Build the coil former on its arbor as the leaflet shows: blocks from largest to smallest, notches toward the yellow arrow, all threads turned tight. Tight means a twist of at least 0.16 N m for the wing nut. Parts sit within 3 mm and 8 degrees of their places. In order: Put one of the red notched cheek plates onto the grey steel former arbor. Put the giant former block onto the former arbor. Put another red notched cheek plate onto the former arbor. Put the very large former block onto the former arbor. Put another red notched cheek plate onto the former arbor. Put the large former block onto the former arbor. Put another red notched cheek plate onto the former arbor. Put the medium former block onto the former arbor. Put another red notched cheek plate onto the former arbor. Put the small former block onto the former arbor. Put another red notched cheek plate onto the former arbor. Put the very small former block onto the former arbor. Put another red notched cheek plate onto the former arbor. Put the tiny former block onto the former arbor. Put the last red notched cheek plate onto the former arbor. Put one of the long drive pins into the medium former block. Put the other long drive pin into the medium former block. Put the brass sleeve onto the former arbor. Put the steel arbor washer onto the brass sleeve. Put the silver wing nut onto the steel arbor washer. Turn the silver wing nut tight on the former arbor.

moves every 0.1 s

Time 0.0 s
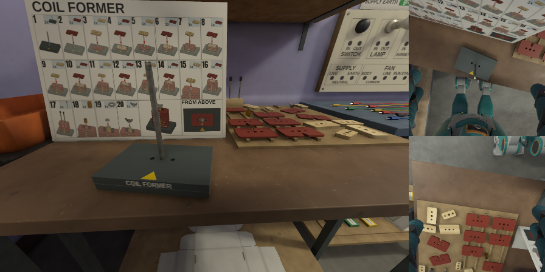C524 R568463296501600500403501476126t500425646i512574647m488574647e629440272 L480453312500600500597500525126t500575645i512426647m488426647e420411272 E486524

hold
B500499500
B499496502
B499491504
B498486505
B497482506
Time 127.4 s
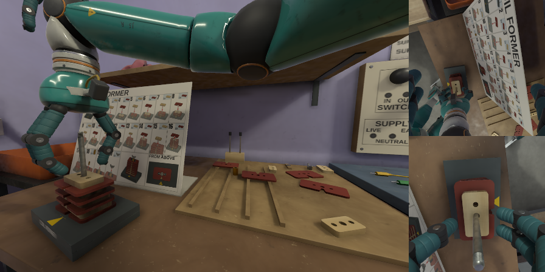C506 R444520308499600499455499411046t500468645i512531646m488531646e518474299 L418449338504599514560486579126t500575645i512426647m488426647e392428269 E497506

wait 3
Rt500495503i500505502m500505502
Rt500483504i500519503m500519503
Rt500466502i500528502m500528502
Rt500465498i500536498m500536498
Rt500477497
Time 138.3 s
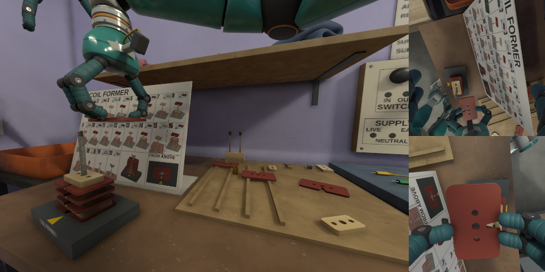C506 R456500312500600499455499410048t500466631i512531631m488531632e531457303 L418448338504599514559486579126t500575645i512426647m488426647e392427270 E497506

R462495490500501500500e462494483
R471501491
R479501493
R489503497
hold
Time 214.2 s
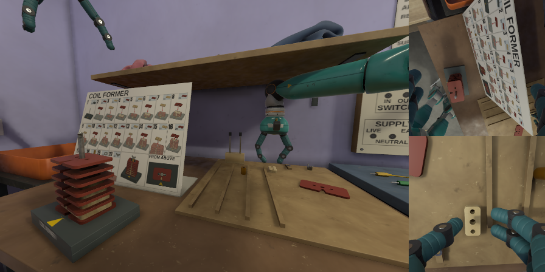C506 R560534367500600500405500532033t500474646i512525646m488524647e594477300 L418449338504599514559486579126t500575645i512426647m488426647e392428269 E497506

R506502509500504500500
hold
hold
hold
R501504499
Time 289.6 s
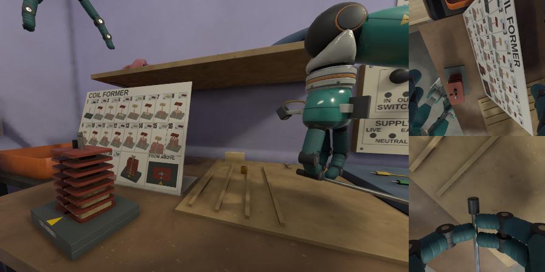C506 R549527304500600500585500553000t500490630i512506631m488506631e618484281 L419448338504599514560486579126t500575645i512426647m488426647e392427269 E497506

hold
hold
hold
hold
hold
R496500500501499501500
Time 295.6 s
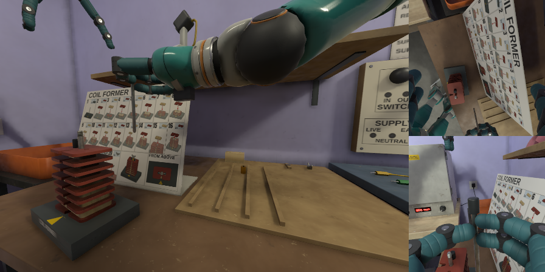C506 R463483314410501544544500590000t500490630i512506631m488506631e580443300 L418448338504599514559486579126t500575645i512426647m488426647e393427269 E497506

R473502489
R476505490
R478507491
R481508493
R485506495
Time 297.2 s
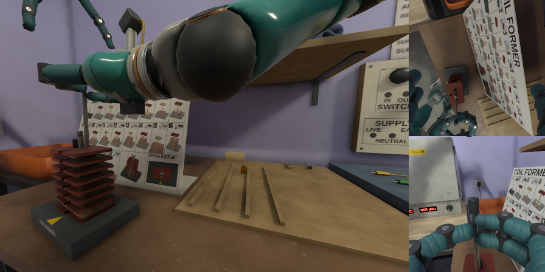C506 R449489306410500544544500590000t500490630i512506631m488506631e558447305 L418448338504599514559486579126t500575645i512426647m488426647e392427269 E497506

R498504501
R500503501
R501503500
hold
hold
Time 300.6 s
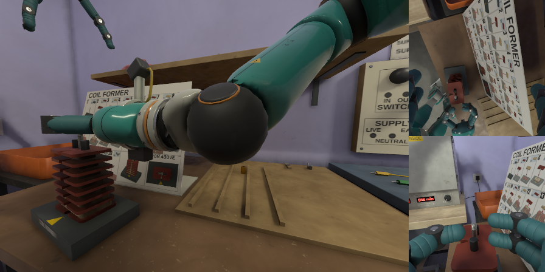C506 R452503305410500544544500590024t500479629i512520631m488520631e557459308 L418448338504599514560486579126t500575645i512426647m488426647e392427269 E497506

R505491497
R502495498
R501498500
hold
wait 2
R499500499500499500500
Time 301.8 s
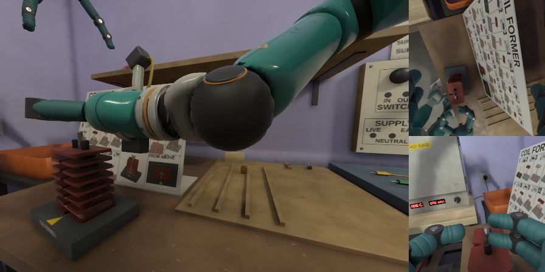C506 R450501301407501537537510592024t500479629i512520631m488520631e559458308 L418448338504599514560486579126t500575645i512426647m488426647e392427269 E497506

R489498485487489504500
R489498482485488503500
R490497480483487503500
R491496478482486502500
R493497477481485501500e509507501
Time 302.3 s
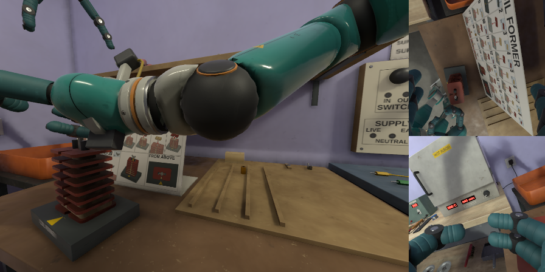C506 R444500290401503514515539591024t500479629i512520631m488520631e562462308 L418449338504599514559486579126t500575645i512426647m488426647e392427269 E497506

R494498477481484499500e507509500
R496499477480484497500e511511501
R500500478480485494500e511512500
R503503480480486491500e512511500
R505505483480486489500e510513499
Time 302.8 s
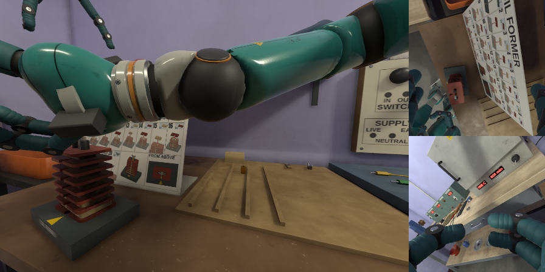C506 R443500277402512484497570571024t500479629i512520631m488520631e567467308 L418448338504599514559486579126t500575645i512426647m488426647e392427269 E497506

R509509486481488486500e512514499
R512512491482491483500e513513499
R515514495483493480500e511514498
R518516501485496478500e513512498
R521521508486500475500e514513498
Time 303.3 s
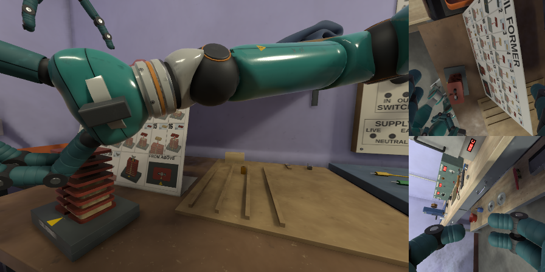C506 R449506272412531464511587548024t500479629i512520631m488520631e573474307 L418448338504599514560486579126t500575645i512426647m488426647e392428269 E497506

R524523512486503474500e512513497
R527522518488507473500e512512496
R529523523490511472500e512511496
R532523527491515471500e511511496
R535521530493518472500e511510496
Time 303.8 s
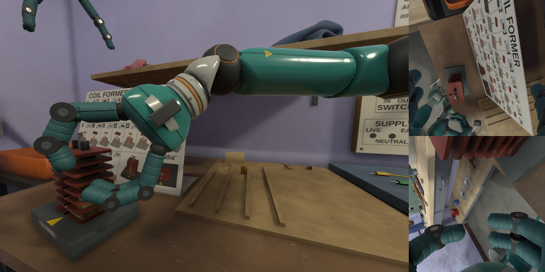C506 R464519282430562465558578522024t500479629i512520631m488520631e580481305 L418449338504599514560486579126t500575645i512426647m488426647e392428269 E497506

R537520532494520473500e511509496
R539518533495522473500e510508496
R541515533496524475500e510508495
R542513532497525476500e510508495
R542511530498525478500e508506496
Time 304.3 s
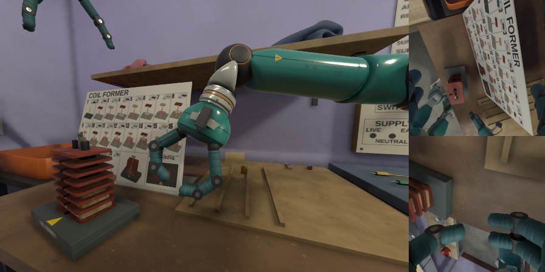C506 R488530302458589483590538479024t500479629i512520631m488520631e587486302 L418448338504599514560486579126t500575645i512426647m488426647e392427269 E497506

R541508528499525480500e508505496
R540505525500525481500e508506496
R538503521500524483500e505504497
R535501518500522485500e506504497
R532500515501519487500e505504497
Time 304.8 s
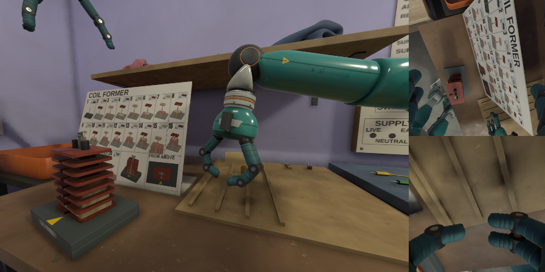C506 R508532314482598495580512442024t500479629i512520631m488520631e591489300 L418448338504599514559486579126t500575645i512426647m488426647e392428269 E497506

R528500512501517489500e504503497
R524499510501514491500e503502498
R519499507501511493500e501501499
R513499505501508494500e501502499
R507499503501505496500
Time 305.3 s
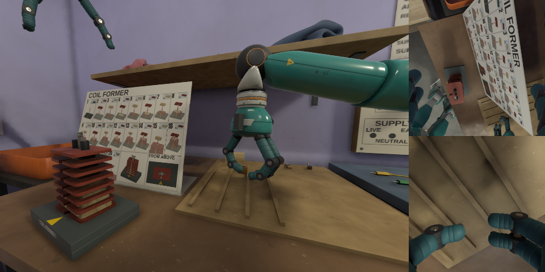C506 R523532320499600500561500421024t500479629i512520631m488520631e593490299 L418448338504599514560486579126t500575645i512426647m488426647e392427269 E497506

R503500501
hold
hold
R500502508t500499500i500502500m500501500e499494502
R500504518t500498500m500502500e499489503
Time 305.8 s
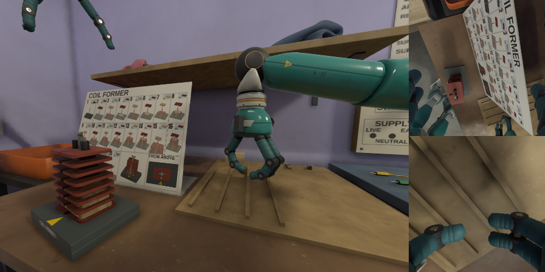C506 R523532323500600500560500420025t500479629i512520631m488520631e593489299 L418449338504599514559486579126t500575645i512426647m488426647e392428269 E497506

R503505532500500501500e495492504
R506506543t500499500e493496504
R510507549
R513505550
R514503548
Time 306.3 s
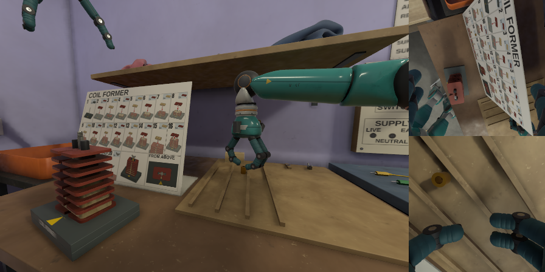C506 R529535347500600499560499420027t500477629i512522631m488522631e588486302 L418448338504599514559486579126t500575645i512426647m488426647e392427269 E497506

R514502545
R511502536
R507502523
R503500511
hold
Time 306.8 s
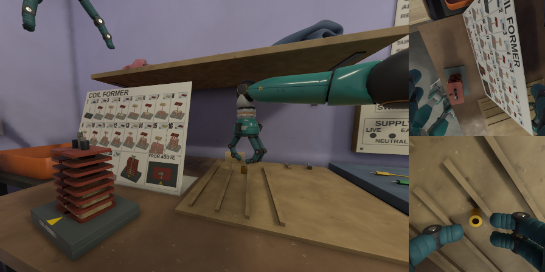C506 R533536361500600500560500420027t500477629i512522631m488522631e582485304 L418448338504599514560486579126t500575645i512426647m488426647e392427269 E497506

hold
hold
R499505500496500498500
R498509501493500496500
R497511501494500495500
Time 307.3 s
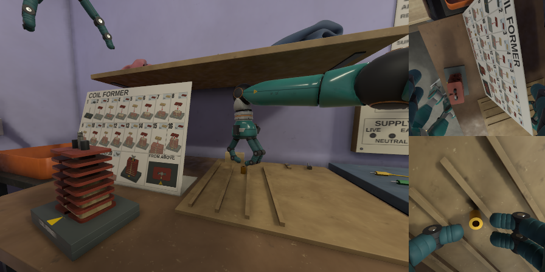C506 R533538361504600494560492420027t500477629i512522631m488522631e578485306 L418448338504599514559486579126t500575645i512426647m488426647e392427269 E497506

R499512500496500496500
R500512499
R500511500
R500506500500500500500
R500502500
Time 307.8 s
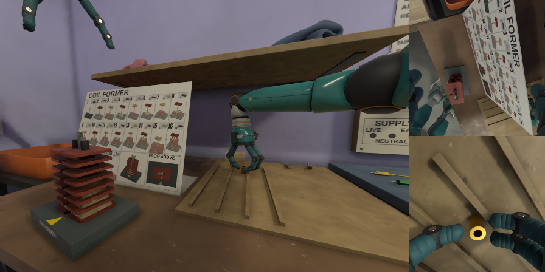C506 R532543360507599491560489421027t500477629i512522631m488522631e574487306 L418448338504599514560486579126t500575645i512426647m488426647e392427269 E497506

Rt500505500i500495500m500496500
Rm500495500
Rt500505500i500494500m500495500
Rt500503500i500494499m500495500
Rt500502500i500494499m500495500
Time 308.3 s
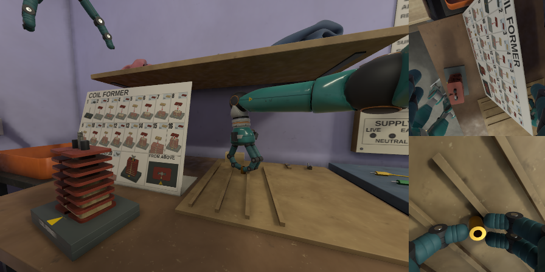C506 R532543360507599491560489421015t500483629i512514631m488515631e574487306 L418448338504599514559486579126t500575645i512426647m488426647e392427269 E497506

Rt500502500i500495500m500495500
Rt500503500i500495500m500495500
Rt500504500i500495500m500495500
Rt500499500i500495500m500495500
Rt500500499i500499499m500499499
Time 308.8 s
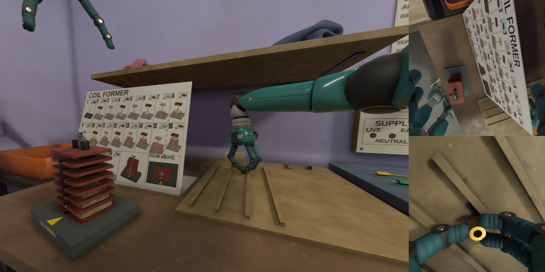C506 R533543360507599491560489421008t500484630i512508631m488510631e574487306 L418448338504599514559486579126t500575645i512426647m488426647e392427269 E497506

Rt500503498i500499498m500499498
Rt500506497i500498498m500498498
hold
Rt500505498i500496498m500496498
hold
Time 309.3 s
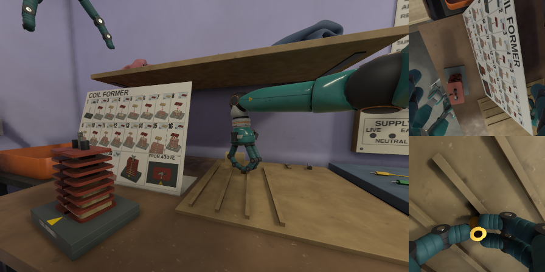C506 R533543361507599491560489421007t500486629i512509630m488510630e574487306 L418448338504599514559486579126t500575645i512426647m488426647e392427269 E497506

hold
R500492500
R499484497
R495482484
R490486468
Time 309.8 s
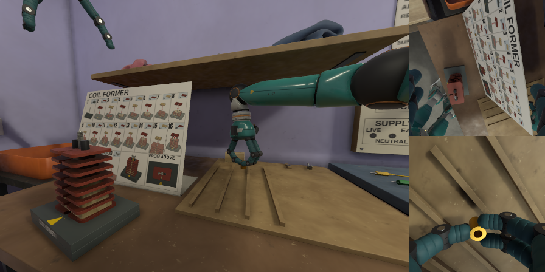C506 R531537356507599491560489421007t500486629i512509630m488510630e576485306 L418448338504599514559486579126t500575645i512426647m488426647e392427269 E497506

R486490457e521495495
R484494452499501500500e519494495
R483497457499507500500
R482498467500514500500
R484499479500523500500
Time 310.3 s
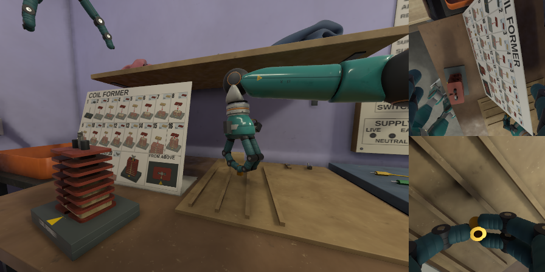C506 R523535336506599492551490415007t500486629i512509630m488510630e584484304 L418448338504599514559486579126t500575645i512426647m488426647e392427269 E497506

R487500488500530500500
R488500493499533500500
R487499494499534500500
R485498494499533500500
R482495493499530500500
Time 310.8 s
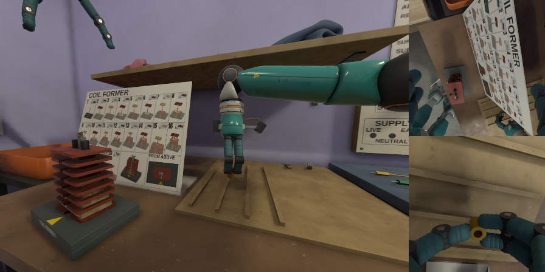C506 R514534331499600490489490401007t500486629i512509630m488510630e583486304 L418448338504599514559486579126t500575645i512426647m488426647e392427269 E497506

R472487488499521500500
R460478484499511500500
R454474482499506500500e466479510
R455473481500505500500e466476508
R456472481500505500500e462479506
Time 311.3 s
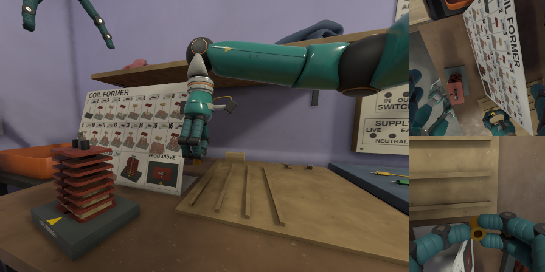C506 R493522322497599490470490405007t500486629i512509630m488510630e568479308 L418448338504599514559486579126t500575645i512426647m488426647e393427269 E497506

R455473481499505500500e461483503
R455473481499505500500e459474501
R455472482500505500500e459471498
R455472482500505501500e458476495
R455473482499505501500
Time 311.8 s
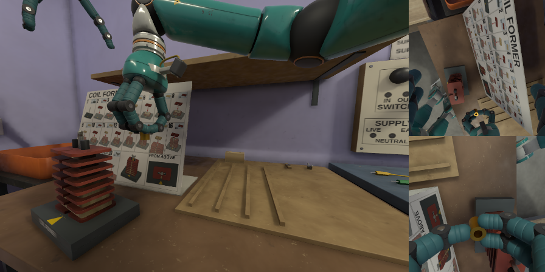C506 R468507312495599490461489409007t500486629i512509630m488510630e545466308 L418448338504599514560486579126t500575645i512426647m488426647e392427269 E497506

R454477486499505500500
R454482490499505500500
R457488496
R462494502
R470499505
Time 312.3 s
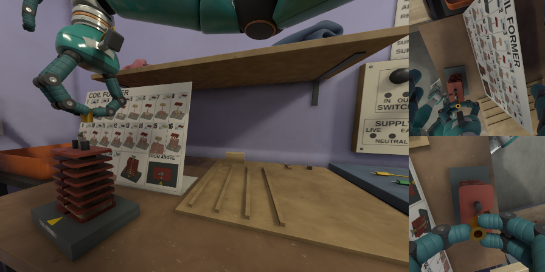C506 R445500309495599489456488411007t500486629i512509630m488510630e521459299 L418449338504599514559486579126t500575645i512426647m488426647e392428269 E497506

R478501505
R489501503
hold
hold
R505502498501501502500
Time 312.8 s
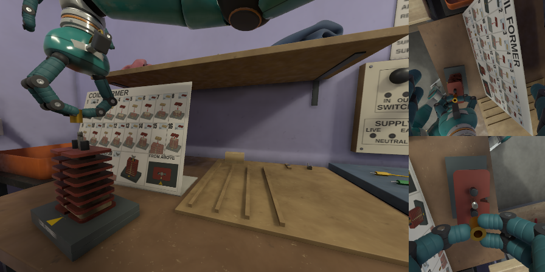C506 R441500310495599490456488411007t500486629i512509630m488510630e514458295 L418448338504599514560486579126t500575645i512426647m488426647e392427269 E497506

R509504495502501503500
R509506495
R506508496501500501500
R502509498
R501508500
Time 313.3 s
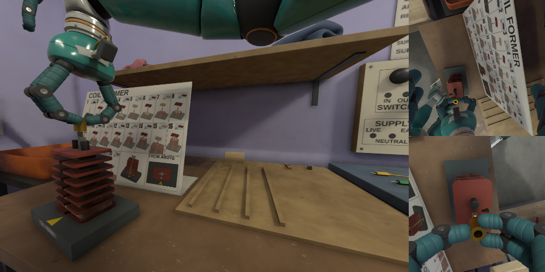C506 R444504308492599492456489411007t500486629i512509630m488510630e521461300 L418449338504599514559486579126t500575645i512426647m488426647e392427269 E497506

hold
hold
hold
R500502500
R500503500
R500503501
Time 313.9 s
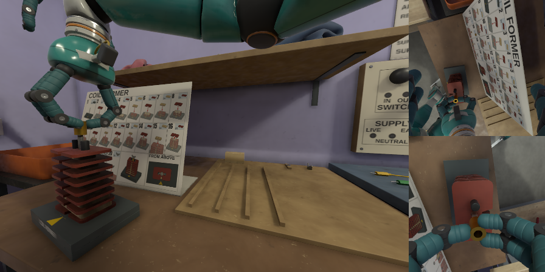C506 R444506308492599492456489411007t500486629i512509630m488510630e522462300 L418449338504599514559486579126t500575645i512426647m488426647e392428269 E497506

R500502501
hold
R500501500
R500501500
R500501500
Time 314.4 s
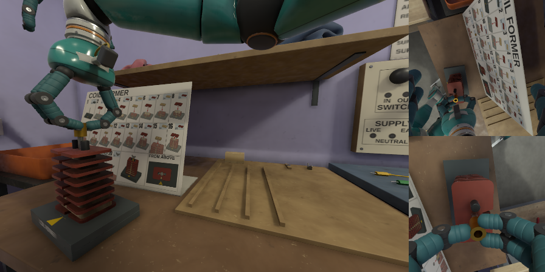C506 R444506308492599492456489411007t500486629i512509630m488510630e522462300 L418449338504599514560486579126t500575645i512426647m488426647e392428269 E497506

R501501500
R501502501
R500502501
R500503501
hold
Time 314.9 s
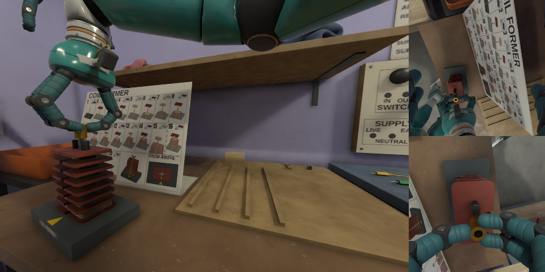C506 R444507308492599492456489411007t500486629i512509631m488510630e522463300 L418448338504599514559486579126t500575645i512426647m488426647e392428269 E497506

R500501500
hold
hold
R500503500
R500505500
R500507500
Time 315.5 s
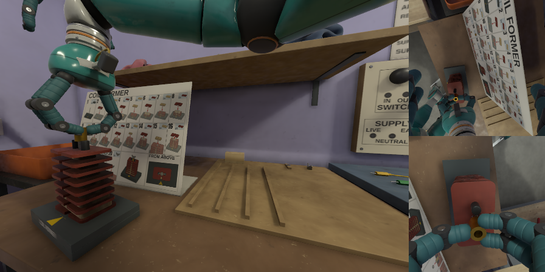C506 R444509308492599492456489411007t500486629i512509631m488510630e522464301 L418449338504599514559486579126t500575645i512426647m488426647e392428269 E497506

R500506500t500503498
Rt500501499i500499499m500499499
R500501501t500499500i500501500m500501500
Rt500498500i500502500m500502500
R500500500t500496500i500504500m500503500
